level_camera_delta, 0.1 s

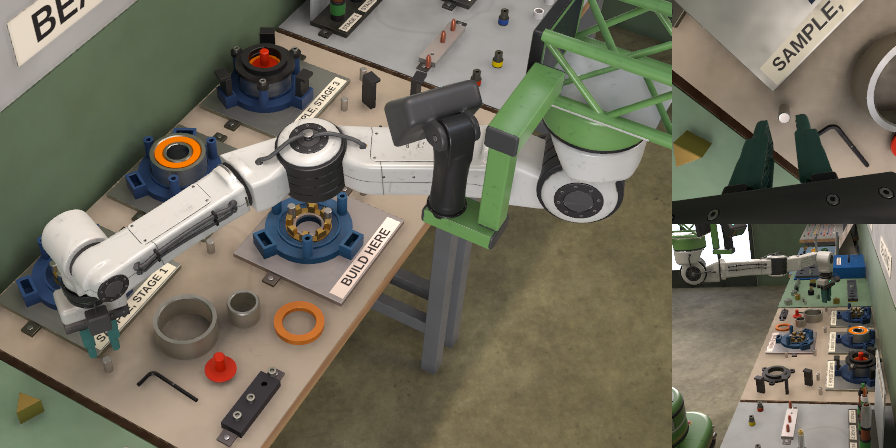R -348 1305 964, 0 100 0, 91 0 42, 25. Base. Camera 1364, 0 73 68, 100 0 0

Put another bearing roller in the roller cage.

R501525500 B500500500
